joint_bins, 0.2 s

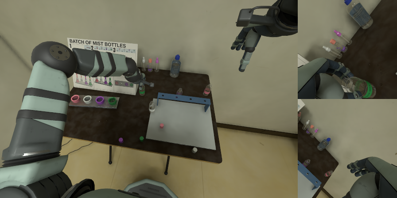R joints 170 19 40 100 51 -34 -15, 484 -151 440, 0 0 -100, 100 0 0, 81, tips 13 -10 103, 18 89 104, 3 90 105, -11 90 102. L joints 114 21 41 86 38 10 -21, 626 174 100, 1 1 -100, -100 -6 -1, 26, tips 13 -20 104, 20 -59 105, 5 -58 105, -8 -34 49. Torso joints 660. Base. Head 13 52. Camera 128 16 650, 60 14 -79, 22 -97 0

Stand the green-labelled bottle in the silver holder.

128 128 128 128 128 128 128 255 128 128 128 128 128 128 128 128 128 128 128 128 144 160 115 158 120 137 114 35 128 128 128 128 128 128 128 128 128 128 128 128 128 128 128 128 128 128
